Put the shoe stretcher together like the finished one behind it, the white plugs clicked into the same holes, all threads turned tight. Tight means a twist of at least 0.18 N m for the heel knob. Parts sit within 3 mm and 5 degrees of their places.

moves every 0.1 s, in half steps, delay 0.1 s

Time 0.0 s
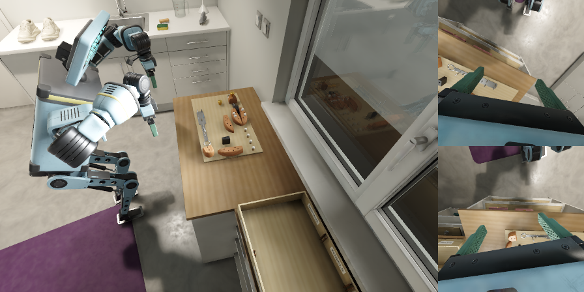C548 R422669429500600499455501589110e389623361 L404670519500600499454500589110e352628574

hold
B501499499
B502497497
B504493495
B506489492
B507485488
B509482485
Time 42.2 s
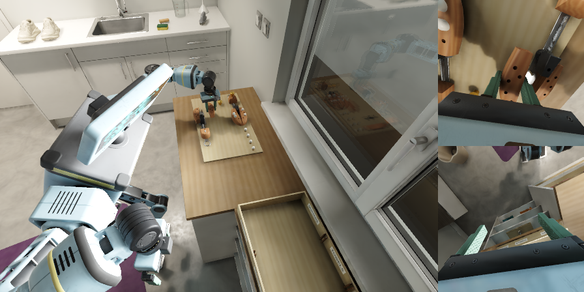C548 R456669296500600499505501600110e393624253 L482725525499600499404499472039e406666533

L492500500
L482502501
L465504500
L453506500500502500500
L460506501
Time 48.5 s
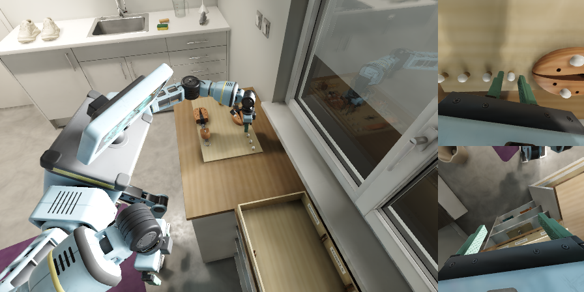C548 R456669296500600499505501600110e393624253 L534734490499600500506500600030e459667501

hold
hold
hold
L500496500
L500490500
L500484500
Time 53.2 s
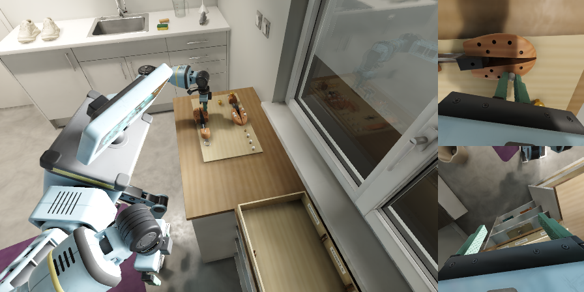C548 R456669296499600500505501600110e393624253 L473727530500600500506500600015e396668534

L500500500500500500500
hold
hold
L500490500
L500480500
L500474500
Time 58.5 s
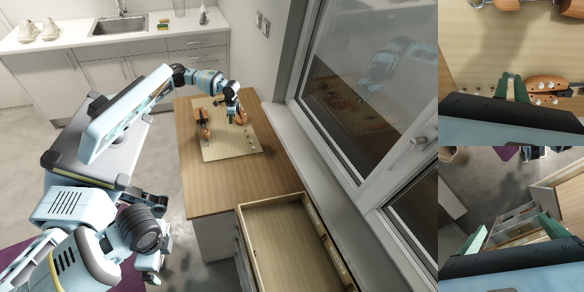C548 R456669296500600500505500600110e393624253 L505717493500600500506500600014e431659525

L377504562
L379508561
L382512558
L392514551
L411514545e401528505
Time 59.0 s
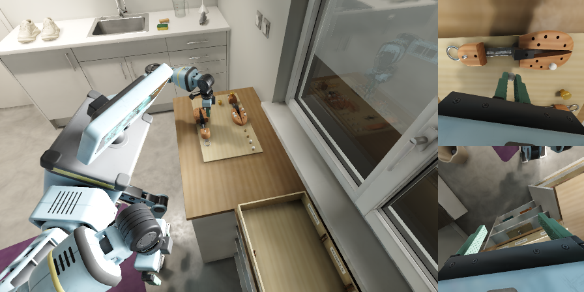C548 R456669296500600500505500600110e393624253 L473719508500600500506500600014e397667534

L441510530e432524500
L470506514
L488504505
hold
hold
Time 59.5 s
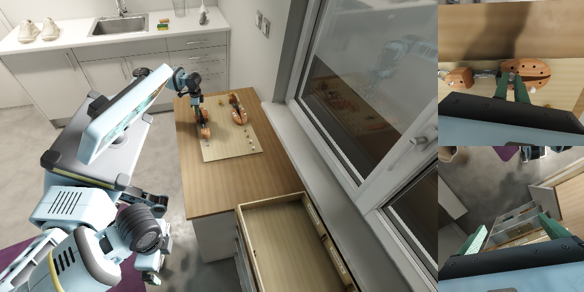C548 R456669296500600500505500600110e393624253 L461721514499600500506500600014e388671534

hold
L497504500
L493508501
L491512503
L493514501
L496514501
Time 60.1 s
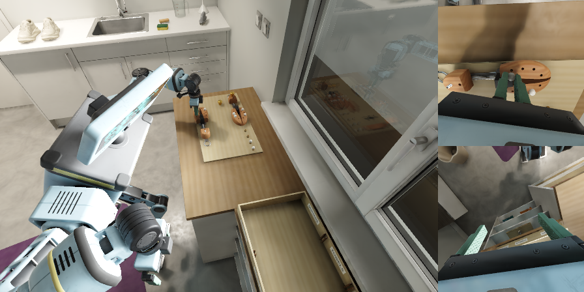C548 R456669296500600499505501600110e393624253 L460722514499600500506500600014e386671534

L499512501
L500512500
L500510500
L500506500
hold
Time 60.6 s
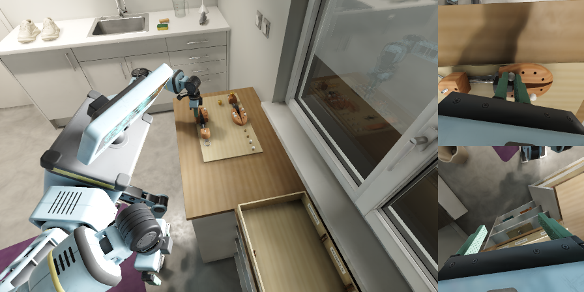C548 R456669296500600499505501600110e393624253 L460726514499600500506500600014e386671534

hold
hold
L500504500
L500510500
L500514500
L500516500
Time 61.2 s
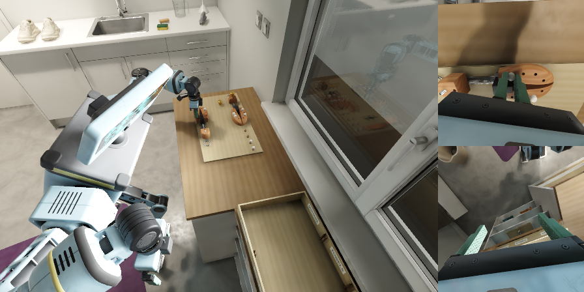C548 R456669296500600500505501600110e393624253 L460727514499600500506500600014e386671534

L500522500
L501526501
L501528501
L501524501
L500512500
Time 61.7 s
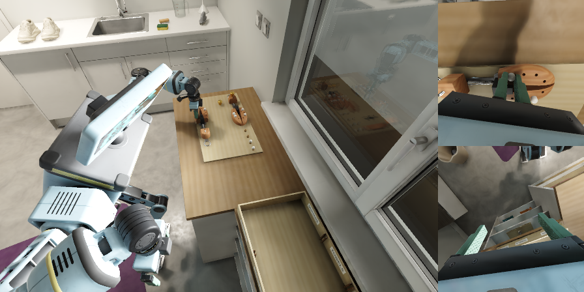C548 R456669295500600500505500600110e393624253 L460727514500600500506500600014e386671534

L500502500499500501510
L500500500500500500506
hold
L500500500500500500500
L500500500
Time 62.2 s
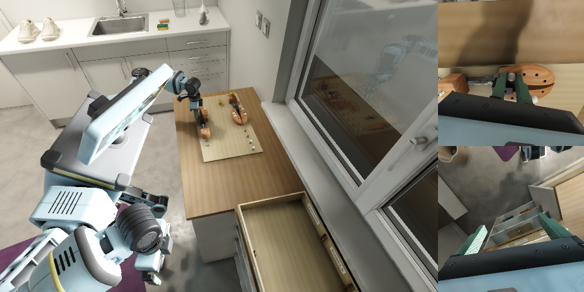C548 R456669296500600500505501600110e393624253 L460727514499600500506500600020e386671534

hold
hold
L500490500
L500482500
L500476500
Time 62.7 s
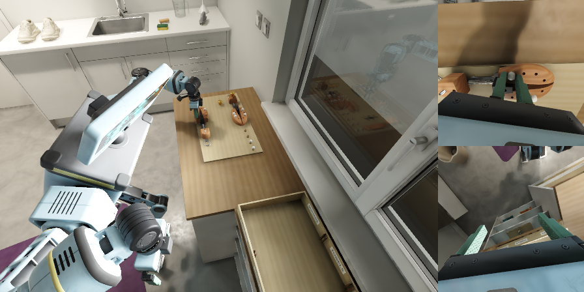C548 R456669296500600499505501600110e393624253 L460725514499600500506500600020e386671534

L501474499
L512478492500492500500
L530484480500482500511
L565486461500464500500
L593488444500448500500
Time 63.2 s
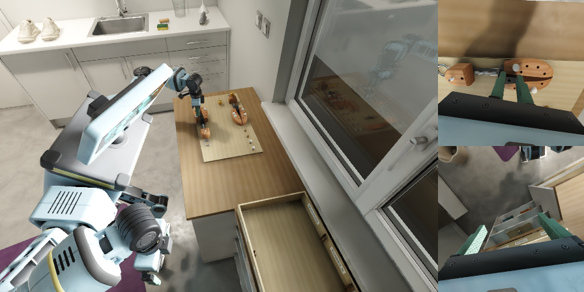C548 R456669296500600499505501600110e393624253 L467720510499600500491500600031e394668534

L609490432500440500500
Re500500500 L612492429500436500500e628466471
L613494428500434500500e626464459
L614494429500434497500e619468449
L614504429500436497500
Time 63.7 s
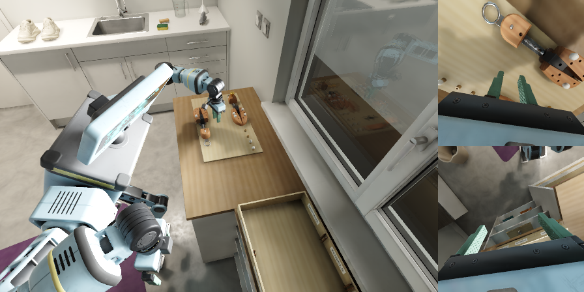C548 R456669296500600499505501600110e393624254 L497718491499600500437499578031e429660526

L613510430501436499500
L613520430500434500500
L614526429499434499500e600500407
L611530432500436497500
L603530437500442497500
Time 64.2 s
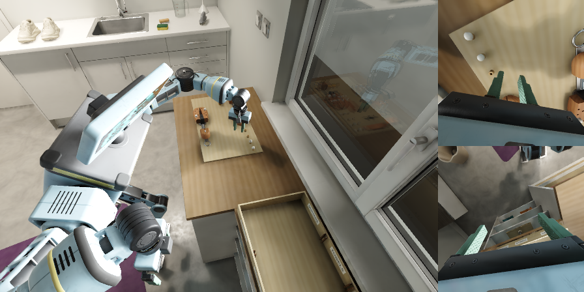C548 R456669296500600499505501600110e393623253 L528723472499600500404499528031e458659502

L572528454500456500500
L545518475501474499500
L520508492500488497500
hold
hold
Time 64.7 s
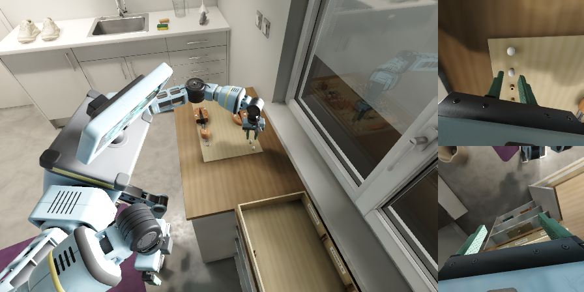C548 R456669296500600499505501600110e393623253 L539728465499600500400499505031e466663489

L500500500
L500502500
L499510501
L496520504
L497526503
L499524501
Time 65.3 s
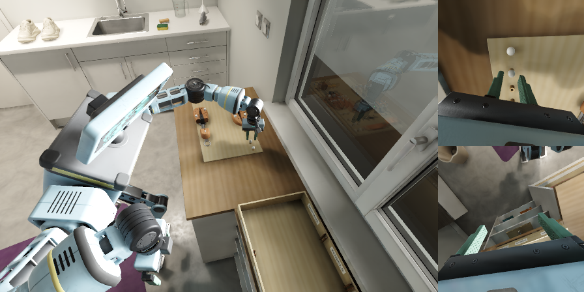C548 R456669296500600499505501600110e393623253 L538731465500600500400500506031e466664489

L500516500
L500508500
L500504500
hold
L500502500500500500469
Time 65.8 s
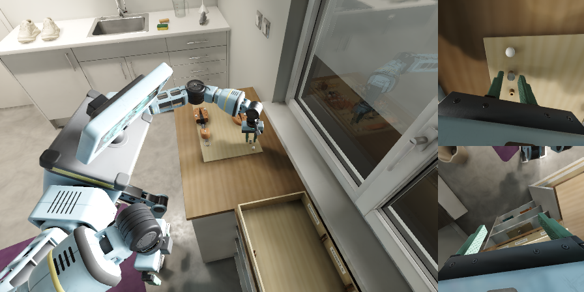C548 R456669296500600499505501600110e393623253 L538734465500600500400500506031e466666489

hold
L500500500
hold
hold
hold
L500496500
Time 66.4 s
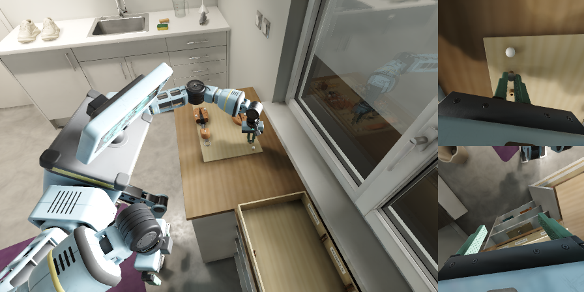C548 R456669296500600499505501600110e393623253 L538734465500600500400500506014e466666489

L500490500
L500484500
L499480501
L493474507e498480510
L482470516
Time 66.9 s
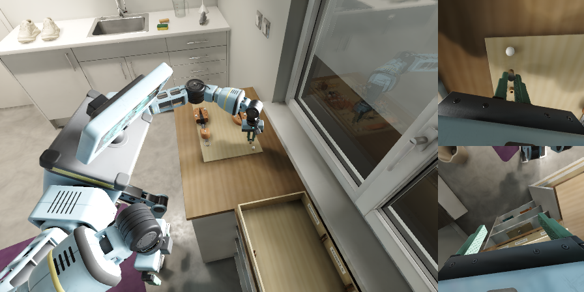C548 R456669296500600499505501600110e393623253 L538731465500600500400500506014e466664490

L459464541
L435458563
L416460580
Re500498500 L408464589e410482594
L403472593
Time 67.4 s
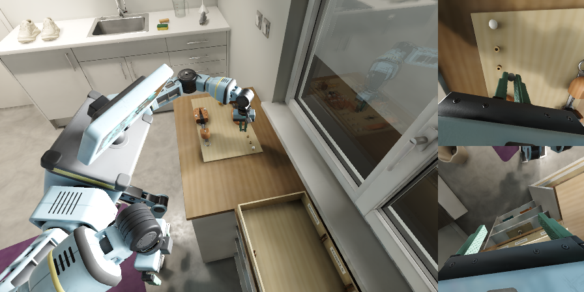C548 R456669296500600500505500600110e393624253 L523720480500600500400500506014e448657512

L402482594
L402496594
L403504593
L403508593
L405512591
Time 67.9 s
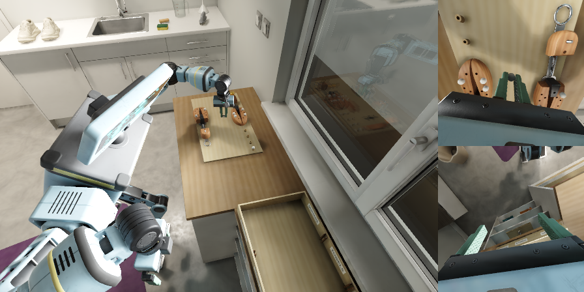C548 R456669296499600500505500600110e393624253 L499717503500600499400500506014e425660527

L412514585
L425514572
L449510548
L472506526
hold
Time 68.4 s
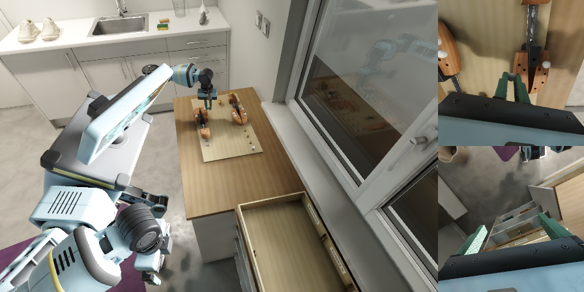C548 R456669296500600500505500600110e393624253 L478720523500600499400500506014e401667534

hold
L500500500
hold
L500502500
L497506500
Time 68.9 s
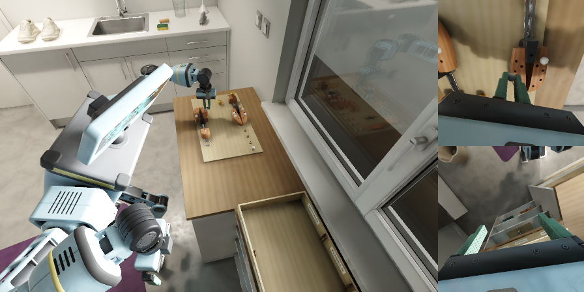C548 R456669296500600499505501600110e393624253 L476720524500600500400500506014e400667534

L492510500
L487514501
L487518501
L493516501
L499512501
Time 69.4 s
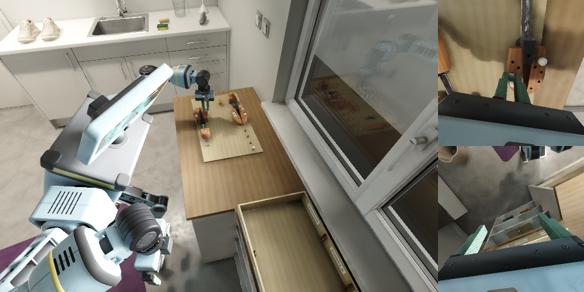C548 R456669296500600499505501600110e393624253 L474724524500600500400500506014e398668534

L500510500
L500510500
hold
hold
hold
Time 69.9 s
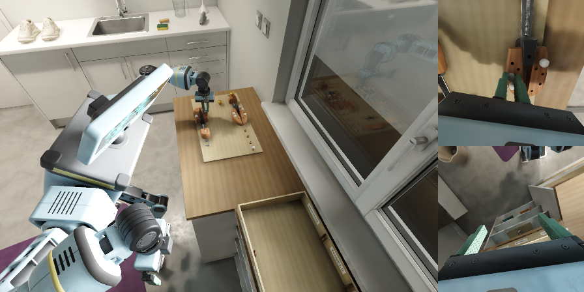C548 R456669296500600499505501600110e393624253 L474726524500600499400500506014e397668534

L500506500
L500510500
L500514500
L500516500
L500522500
L500528500
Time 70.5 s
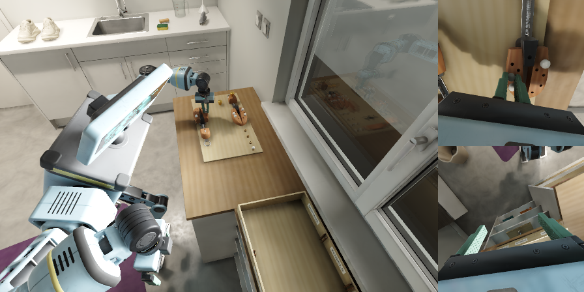C548 R456669296500600500505500600110e393624253 L474727524500600500400500506014e397668534

hold
hold
L499514501
L499504501500500500510
L500502500500500500506
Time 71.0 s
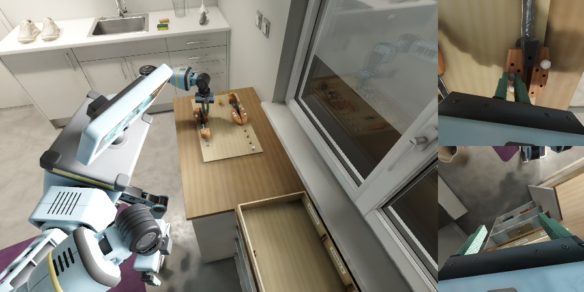C548 R456669296499600500505500600110e393624253 L474727524500600500400500506020e398668534

hold
hold
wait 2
L500492500
L500482500
L500474500
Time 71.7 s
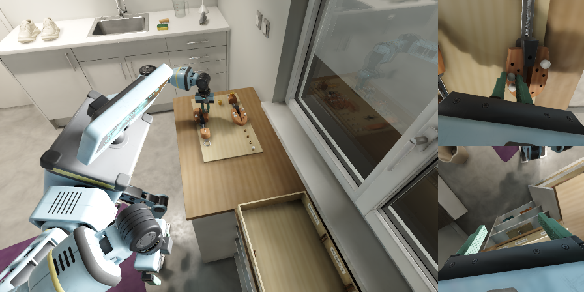C548 R456669296500600499505501600110e393624253 L474726524500600500400500506020e397668534

L500474500
L506478495500502500500
L515484484500506500511
L537488460500512500500
L559490437500520500500
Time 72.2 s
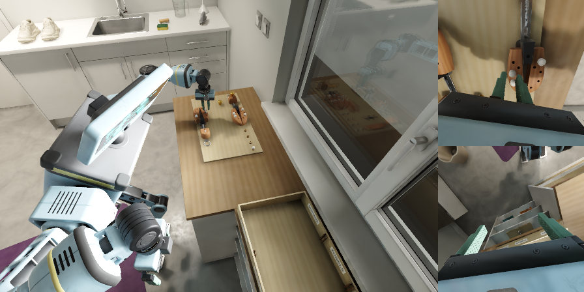C548 R456669296500600499505501600110e393624253 L476721522500600500400500509029e402667534

Re500500500 L578490419500526500500e593472482
L587492408500528500500
L591490404501530499500
L590496403500532500500
L591498401500532500500
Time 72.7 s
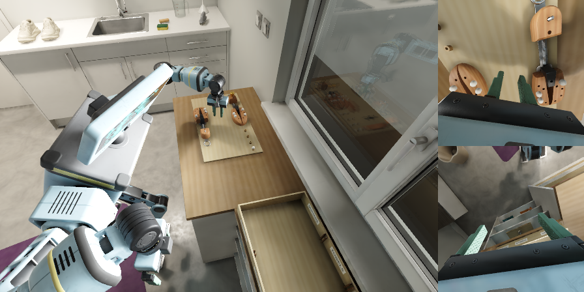C548 R456669296500600499505501600110e393624254 L498719499499600500406499534031e430659525

L591502401500530500500e603482432
L591510401500530500500e603488420
L593516403499530499500e597496413
L591522404499530499500
L590526406501530499500
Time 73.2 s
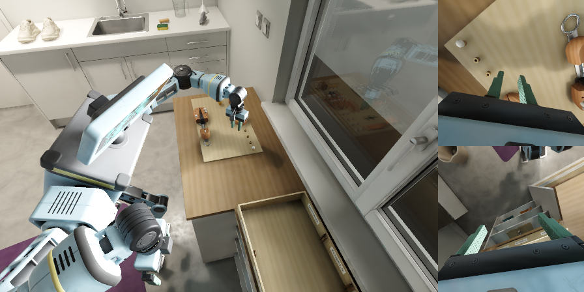C548 R456669296500600499505501600110e393624254 L521720475499600500418499557031e452657508

L581528414501528499500
L568526429499524499500
L544520453499514499500
L523512478500506500500
L509506495501502499500
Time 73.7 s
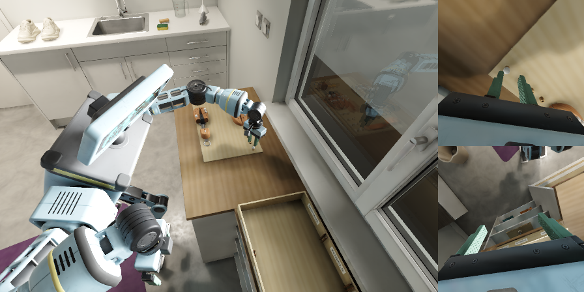C548 R456669296500600499505501600110e393624254 L540727454499600500433499574031e469663483

hold
hold
hold
hold
hold
L501510499
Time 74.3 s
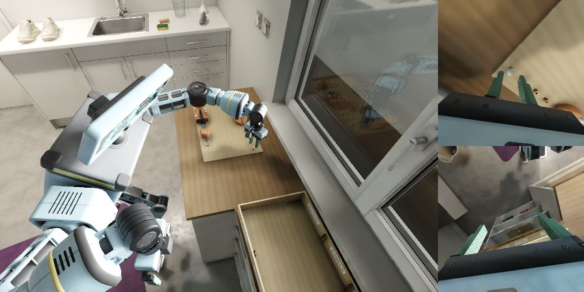C548 R456669296500600499505501600110e393624254 L541728453499600500433499574031e470663481

L501520499
L501526499
L500524500
L500518500
L500510500
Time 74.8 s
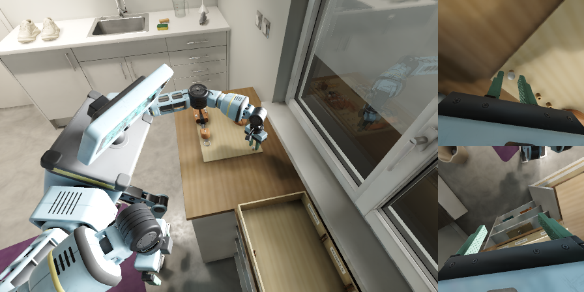C548 R456669296500600499505501600110e393624254 L541733453499600500433499574031e470666480

hold
hold
L500500500500502500469
hold
hold
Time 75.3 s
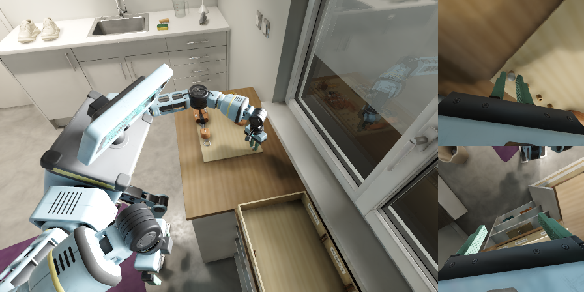C548 R456669296500600499505501600110e393624254 L541734453499600500434499575015e470667480

hold
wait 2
L500492500
L499484501e497484503
L499476501
L499470501
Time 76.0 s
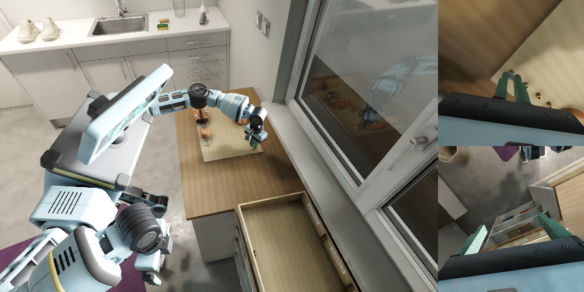C548 R456669296500600499505501600110e393624253 L541731453500600500434499575014e470664480

L494470505
L485466514
L465462533
L440458553
L420458572e437468605
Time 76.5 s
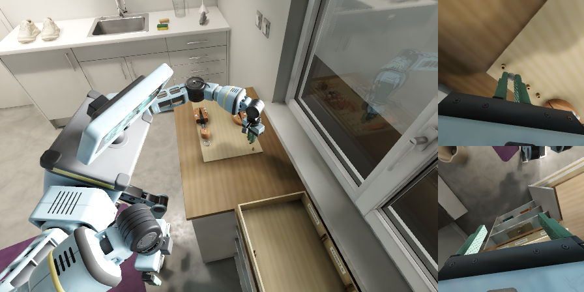C548 R456669296499600500505500600110e393624253 L534721460500600501434499575014e464659493

L406460584
L401464590
L401468590
L399478591
L399486591e394510574
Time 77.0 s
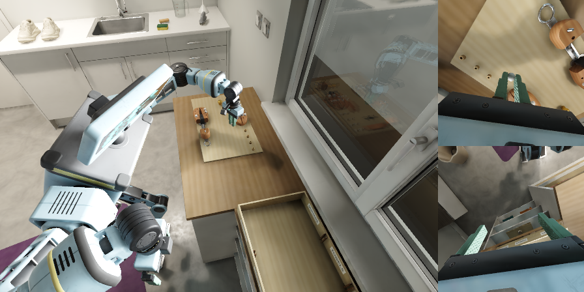C548 R456669296500600500505500600110e393624254 L508712483500600500434500575014e439656519

L399498591e390516564
L401510590
L399520591
L401524590
L399528588
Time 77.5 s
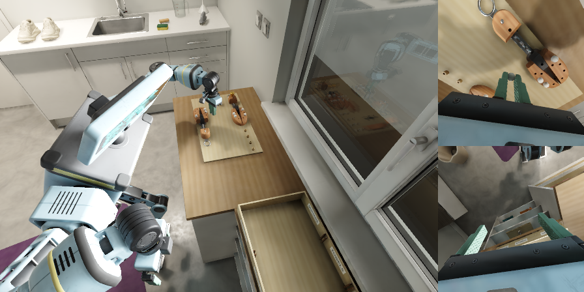C548 R456669296500600500505500600110e393624253 L480714507500600500434500575014e408664533

L403530587
L414530578
L430526563e422530496
L455520539
L478514520
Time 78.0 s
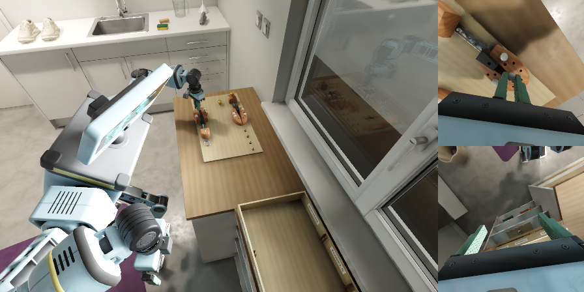C548 R456669296500600500505501600110e393624253 L459721525500600500434500575014e383673534

hold
L499502501
L500500500
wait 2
L497502503
L493504504
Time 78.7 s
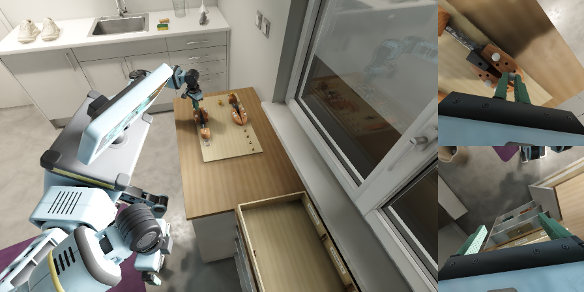C548 R456669296500600500505501600110e393624253 L458722527499600500434499575014e382673534

L493506504
L493506504
L496508501
L499510501
L500510500
